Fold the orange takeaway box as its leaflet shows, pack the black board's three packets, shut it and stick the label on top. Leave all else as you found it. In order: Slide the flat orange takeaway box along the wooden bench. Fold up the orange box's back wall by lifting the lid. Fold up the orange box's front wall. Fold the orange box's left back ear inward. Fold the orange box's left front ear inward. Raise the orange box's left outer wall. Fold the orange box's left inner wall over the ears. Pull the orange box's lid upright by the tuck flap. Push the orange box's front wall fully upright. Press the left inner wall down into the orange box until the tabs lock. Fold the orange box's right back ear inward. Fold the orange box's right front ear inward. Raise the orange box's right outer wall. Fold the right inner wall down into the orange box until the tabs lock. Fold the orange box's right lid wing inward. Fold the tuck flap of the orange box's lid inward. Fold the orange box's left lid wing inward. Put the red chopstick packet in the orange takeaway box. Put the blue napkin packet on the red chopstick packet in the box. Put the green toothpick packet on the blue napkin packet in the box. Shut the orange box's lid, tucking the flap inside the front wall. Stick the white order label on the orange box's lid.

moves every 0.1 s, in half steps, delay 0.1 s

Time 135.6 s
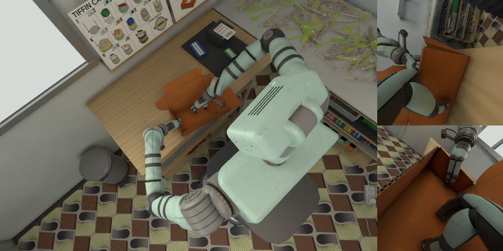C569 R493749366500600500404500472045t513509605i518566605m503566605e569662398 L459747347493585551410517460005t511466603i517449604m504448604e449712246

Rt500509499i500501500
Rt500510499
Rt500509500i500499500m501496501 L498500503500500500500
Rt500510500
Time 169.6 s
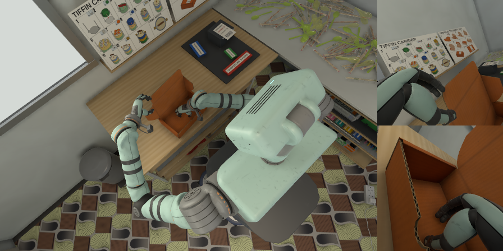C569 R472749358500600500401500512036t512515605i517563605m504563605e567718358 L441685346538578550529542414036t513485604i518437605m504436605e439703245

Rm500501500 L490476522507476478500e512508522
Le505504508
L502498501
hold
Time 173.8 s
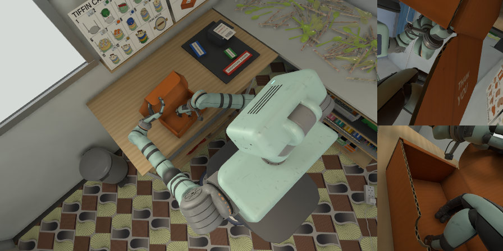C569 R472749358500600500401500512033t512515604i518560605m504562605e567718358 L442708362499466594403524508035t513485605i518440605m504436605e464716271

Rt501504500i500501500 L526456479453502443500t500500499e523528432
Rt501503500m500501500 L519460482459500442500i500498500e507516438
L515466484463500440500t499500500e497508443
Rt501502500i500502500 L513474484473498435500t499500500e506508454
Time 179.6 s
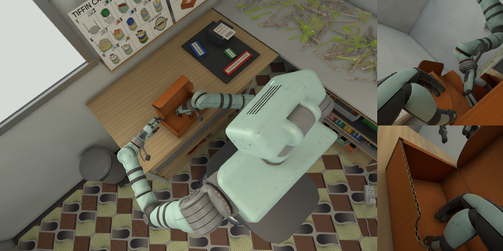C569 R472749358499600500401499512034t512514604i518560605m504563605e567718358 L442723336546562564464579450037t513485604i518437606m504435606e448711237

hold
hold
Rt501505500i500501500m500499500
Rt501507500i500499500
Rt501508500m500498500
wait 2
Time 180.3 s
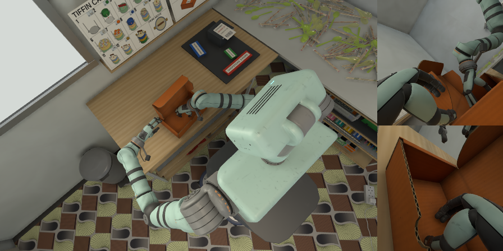C569 R472749358500600500401500512034t512515604i518560604m504562604e567718358 L443723336546562564464579450036t513485604i518437606m504437605e448711236

R506472499500508500500t501506500i500500501m500500501 L491482463488490507500e488478445
R509426497500520500500t501499501i500506501m500506501 L482460429475480512500
R526402500500536500500t500487501i500513501m500512501e491498496 L495434430470476514500
R551410509499550497500t500484500i500514500m500513500e498500499 L513416447467474514500
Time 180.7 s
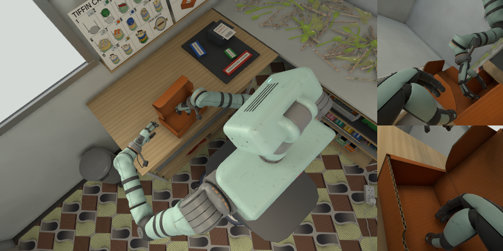C569 R473739358501600499403501523034t513517604i518563605m504565605e566718357 L439718327535572559465569437036t513485604i518437606m504437605e445706224

R576434530498556496500t500488500e514512485 L523406458466472516500
R591462547499552494500e534516484 L525406466467472514500
R595478560499540494500e545512496 L525406469466472511500e456324464
R591486569499528494500e553506503 L522414469469474511500
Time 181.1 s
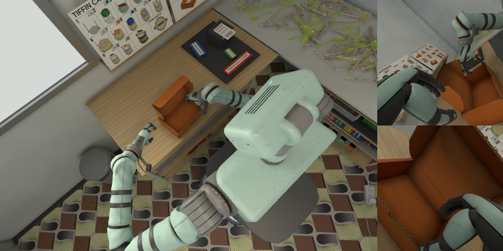C569 R487727364502600498417503555059t513504605i518575605m504575605e570720354 L442701317516587546473549417036t513485604i518437606m504437605e434677207

R584492576501516496500e558498517 L515448481481484507500
R577494584499506497500e566490531
R570496591
R564496592
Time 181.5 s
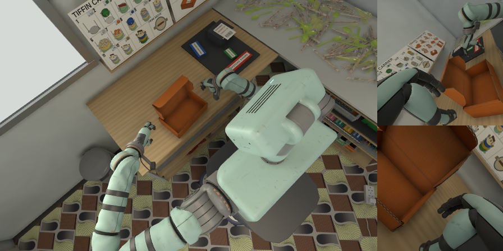C569 R508725383504600496425506566060t513503605i518575605m504576605e583720358 L445690313506594534482534408036t513485604i518437606m504437605e431653204

R561496593503502499500
R561498593502504501500
R563502594503506502500
R562506591503508502500
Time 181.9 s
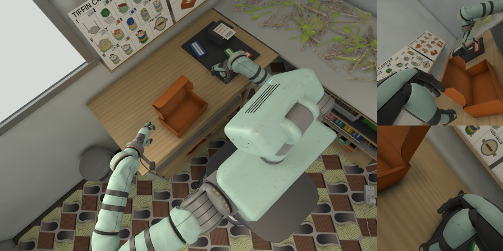C569 R521725404503600496426505567060t513503605i518575605m504576605e596715365 L445690313507594534481535408036t513485604i518437606m504437605e431653204

R562506591503510502500
R562508591505510503500e527488506
R563516586505508503500e522492503
R566524581503508502500e521490504
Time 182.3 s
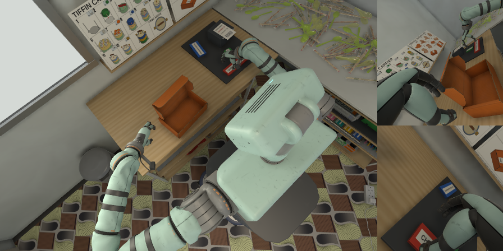C569 R535727424501600498431502572060t513503605i518575605m504576605e605711367 L445690313507594534481535408036t513485604i518437606m504437605e431653204

R566538574e519492500
R562546562e514496497
R540532533
hold
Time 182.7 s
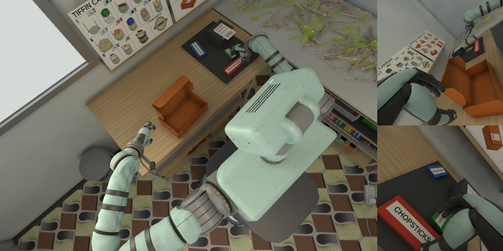C569 R548735439500600499433501574060t513503605i518575605m504576605e609709368 L445690313507594534481535408036t513485604i518437606m504437605e431653204

R501500498
hold
hold
hold
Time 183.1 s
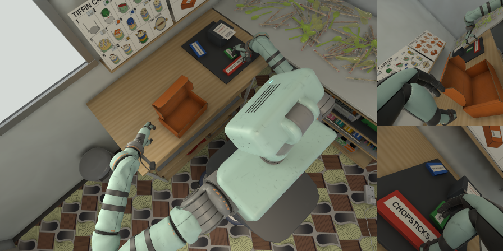C569 R550736440500600500433501574060t513503605i518575605m504576605e610709368 L445690313507594534481534408036t513485604i518437606m504437605e431653204

L502496497
L503494495
hold
hold
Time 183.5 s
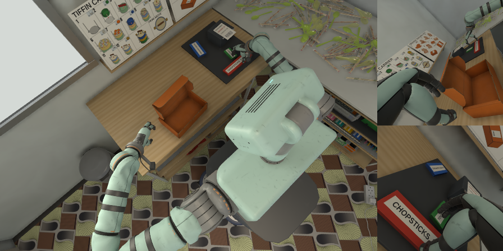C569 R550737440500600500433501574060t513503605i518575605m504576605e610709368 L445689313507594534482534408036t513485604i518437606m504437605e431653204

hold
R503524499
R503550502
R503546502
R501528498
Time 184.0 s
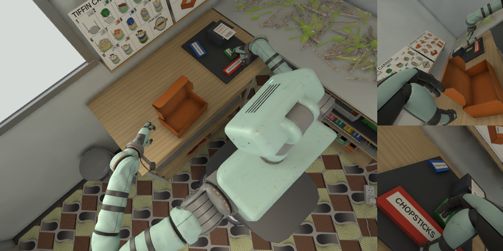C569 R550741440500600499433501574060t513503605i518575605m504576605e609710366 L445689313507594534482534408036t513485604i518437606m504437605e431653204

R501512498
R501502498
hold
hold
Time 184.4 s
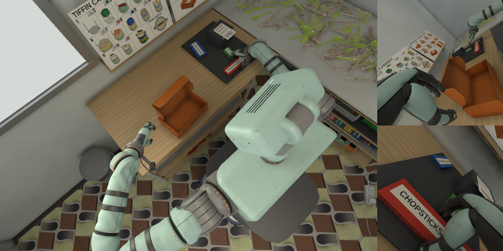C569 R550747440500600499433501574060t513503605i518575605m504575605e609711365 L445689313507594534481534408036t513485604i518437606m504437605e431653204

hold
hold
hold
R502496501
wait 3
Rt500504500i500495500m500495500
hold
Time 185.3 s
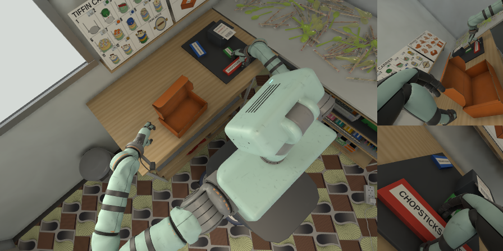C569 R550746440500600499433501574060t513503605i518575605m504576605e609711365 L445689313507594534481534408036t513485604i518437606m504437605e431653204

Rt500504500i500495500m500495500
Rt500504500i500495500m500495500
Rt500504500i500495500m500495500
Rt500504500i500495500m500495500
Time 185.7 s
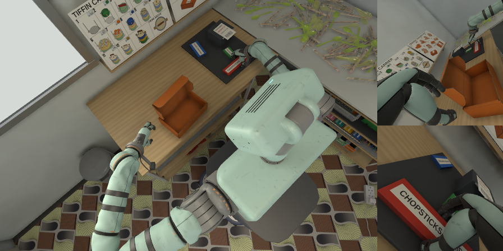C569 R550746440500600499433501574049t513507605i518569605m504569605e609711365 L445689313507594534481534408036t513485604i518437606m504437605e431653204

Rt500499500i500499500m499500500
Rt500504500i500498500m500499500
Rt500509500i500496500
Rt500513499i500494499m500497499
Rt500511499
Rt501511499i500492499m500495499
R501492498
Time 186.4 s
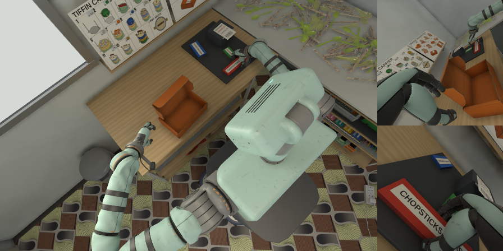C569 R550746440500600499433501574045t513509605i518567605m503568605e609711365 L445689313507594534481534408036t513485604i518437606m504437605e431653204

R501482498
R494458491
R480426480
R465418463
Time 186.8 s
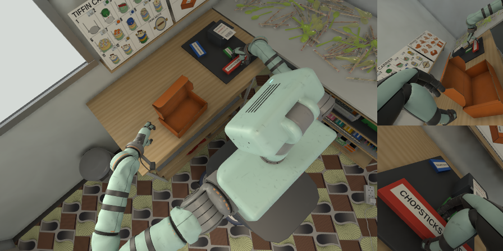C569 R549740439500600500433501574045t513509605i518567605m503567605e609710366 L445689313507594534481534408036t513485604i518437606m504437605e431653204

R448432440500498500500
R438454424498494499500e475510498
R435472412497492498500
R436482408497492498500
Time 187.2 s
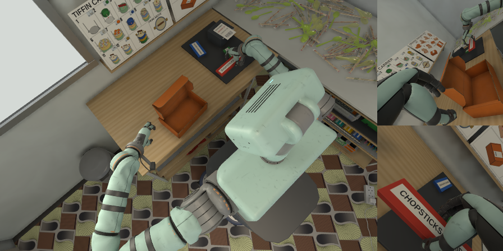C569 R537727425501600499431501572045t513509605i518567605m503567605e607710368 L445689313507594534481534408036t513485604i518437606m504437605e431653204

R438486405497492498500
R438488405495492497500
R438490405495492497500e450520489
R438494405
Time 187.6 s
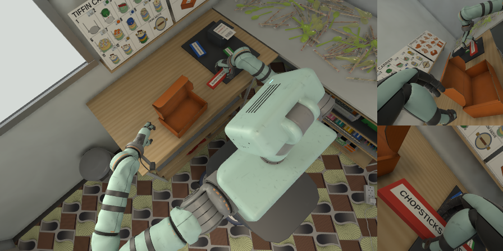C569 R523725405504600497427505568045t513509605i518567605m503567605e600713366 L445689313507594534481534408036t513485604i518437606m504437605e431653204

R440496406497496501500
R438498409
R435500410
R431500412
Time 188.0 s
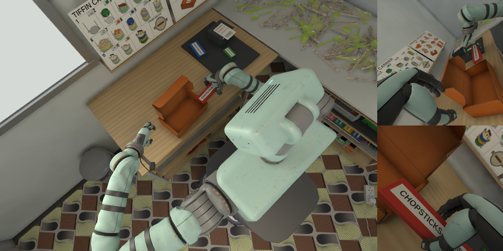C569 R508725384504600496425506566045t513509605i518567605m503567605e588718361 L445689313507594534482534408036t513485604i518437606m504437605e431653204

R429498415
R425496420e426500478
R420498424e431480510
R413506439502498504500e435468529
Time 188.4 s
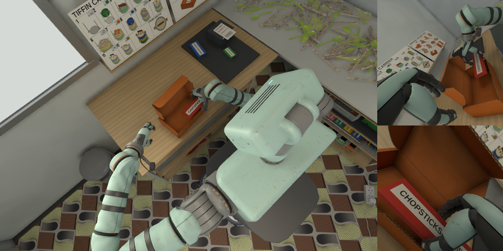C569 R491725366505600496425506566045t513509605i518567605m503567605e571720355 L445690312507594534482535408036t513485604i518437606m504437605e431653204

R409518457505498508500e439458539
R428520475505500508500e454466530
R471508490
hold
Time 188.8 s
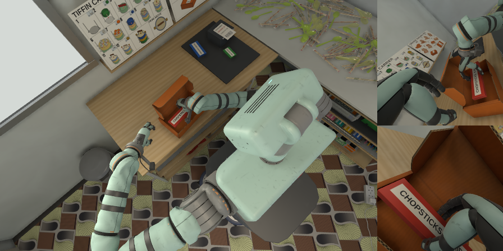C569 R474729358502600500425501566045t513509605i518567605m503567605e558713361 L444690313507594534482534408036t513485604i518437606m504437605e431653204

hold
hold
R502498501
R499502502
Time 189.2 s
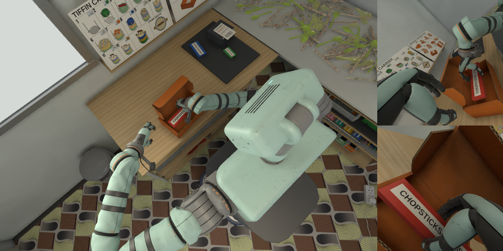C569 R473729357501600500425501566045t513509605i518567605m503567605e558713361 L445689312507594534481535408036t513485604i518437606m504437605e431653204

R493526510
R487552516
R490564512
R495564508
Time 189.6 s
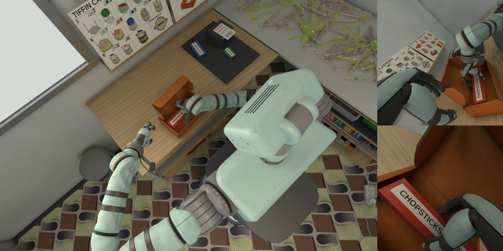C569 R471737359501600500425501566045t513509605i518567605m503567605e558712362 L445690312507594534482535408036t513485604i518437606m504437605e431653204

R499550504e507498507
R502532501
R503514499
hold
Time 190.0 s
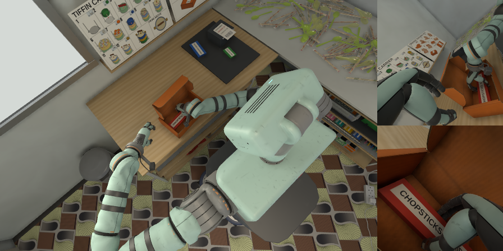C569 R470747360501600500425501566045t513509605i518567605m503567605e560712363 L445689313507594534482535408036t513485604i518437606m504437605e431653204

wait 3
R502498501t500506500i500496500m500498500
Rt499500500i500499500m500499500
Rt500499500i500501500m500501500
Rt500499500i500502500m500502500
Rt500498500i500503500m500503500
Rt500498500i500503500m500503500
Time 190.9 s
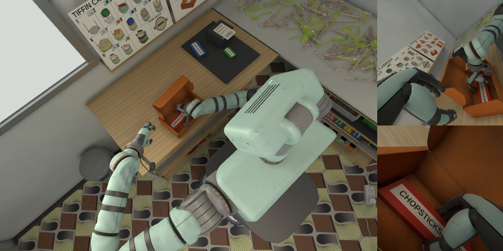C569 R470748360501600500425501566048t513507605i518568605m503568605e560712363 L445690312507594534482535408036t513485604i518437606m504437605e431653204

Rt500492500i500509500m500509500
Rt500488500i500514500m500514500
Ri500513500m500513500
Ri500507500
